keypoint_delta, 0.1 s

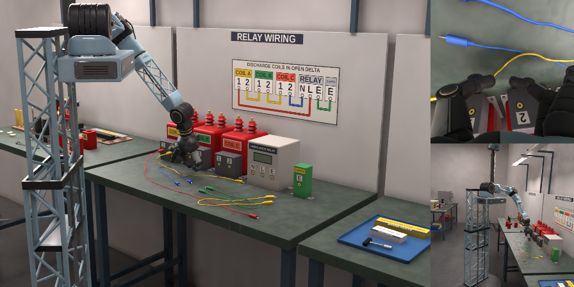R -110 724 2408, 14 97 19, -58 -7 81, 25, tips 0 -25 157, 30 125 157, 0 23 160, -30 125 157. Base. Camera 763, 0 24 97, 100 0 0

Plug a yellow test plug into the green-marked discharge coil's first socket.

R503523501503500499498499506t500500500i500500500m500500500 B500500500
